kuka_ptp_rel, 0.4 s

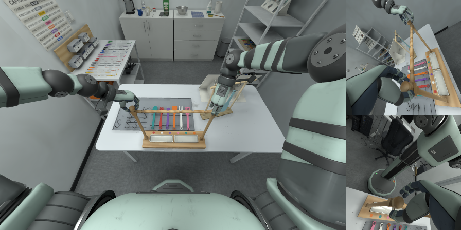R joints 142 6 -3 90 -33 -76 -127, 456 -200 392, 14 -8 -99, -87 47 -16, 43, tips 12 11 105, 20 67 106, 5 67 106, -8 34 55. L joints 157 39 13 119 8 -22 -67, 455 191 385, -2 -2 -100, -59 81 0, 21, tips 13 -22 104, 21 -55 105, 4 -56 104, -8 -36 47. Torso joints 835. Base. Head 0 55. Camera 126 2 807, 57 0 -82, 0 -100 0

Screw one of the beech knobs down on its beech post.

R: PTP_REL {A1 -1.47, A2 -14.07, A3 -11.07, A4 -1.46, A5 -12.75, A6 -1.43, A7 -24.30}
R: GRIP(43.1)
L: PTP_REL {A1 -12.18, A2 -8.93, A3 0.36, A4 -19.62, A5 -12.62, A6 -35.65, A7 -32.86}
L: GRIP(5.6)
